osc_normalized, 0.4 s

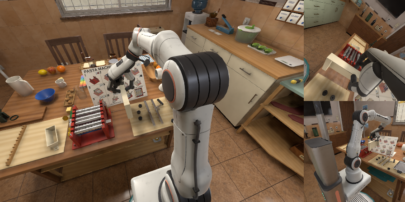R 565 126 262, 0 -1 -100, -2 100 -1, 10, tips 24 45 153, 25 89 156, 9 64 89, -14 60 80, -31 59 72. Base. Head -18 46. Camera 18 132 725, 66 -21 -72, -30 -95 0

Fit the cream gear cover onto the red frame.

[-0.004, 0.592, 0.008, 0.000, -0.007, 0.015, 1.00, 0.000, 0.000, 0.000, 0.000, 0.000, 0.000, 0.000, 0.000, 0.000, 0.000, 0.000, 0.000, 0.000, 0.000, 0.000, 0.000, 0.000, 0.000, 0.000, 0.000]
